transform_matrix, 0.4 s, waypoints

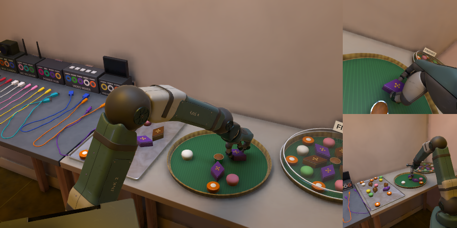R 382 -503 30, 20 5 -98, 25 -97 0, 19, tips 15 22 124, 15 71 125, 7 43 69. Base. Camera -579 -85 849, 82 -17 -54, -22 -97 -3
matrix: 0.946 0.255 0.203 0.382 0.249 -0.967 0.052 -0.503 0.209 0.001 -0.978 0.030; gripper: 0.019; thumb: 0.015 0.022 0.124; index: 0.015 0.071 0.125; middle: 0.007 0.043 0.069
base: 0.000 0.000 0.000

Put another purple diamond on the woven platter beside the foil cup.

matrix: 0.888 0.458 0.046 0.384 0.458 -0.889 0.023 -0.502 0.052 0.001 -0.999 0.027; gripper: 0.016; thumb: 0.016 0.024 0.123; index: 0.015 0.068 0.125
